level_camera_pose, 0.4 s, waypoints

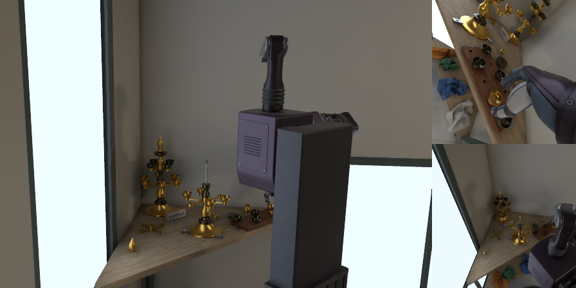R 268 626 1849, -1 100 -1, -96 0 27, 49, tips 12 8 104, 20 70 105, 5 70 105, -9 34 56, -18 33 50. Base. Camera 704, 0 20 98, 100 -2 0
R567656712499600499404500527049t500500500i500500500m500500500r500500500l500500500 B500500500

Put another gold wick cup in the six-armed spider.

R565664714500600500404500528050i500501500m500501500r500500499
